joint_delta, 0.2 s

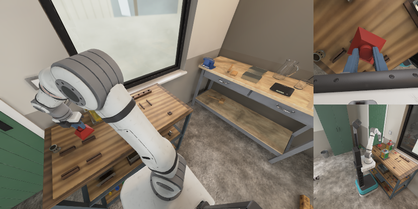R joints -35 23 100 -9 53 73, 516 284 199, 13 -7 -99, -54 -84 -1, 28. Torso joints 532. Base. Camera -8 105 707, 60 -39 -70, -55 -83 0

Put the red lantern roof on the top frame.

R520422571500516528487 B500500500
